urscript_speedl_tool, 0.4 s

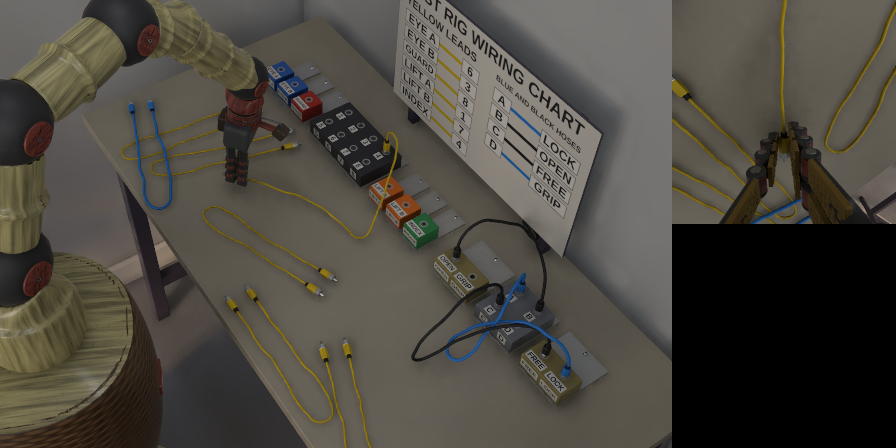R -193 1453 1314, -13 99 4, -27 1 -96, 13. Base. Camera 1502, 1 78 63, 100 -1 0

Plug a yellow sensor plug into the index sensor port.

speedl(in_tool([-0.001, -0.001, -0.007, 0.00, 0.00, 0.00]), a=5)
rq_move(255)
set_base([0.000, 0.000, 0.000])
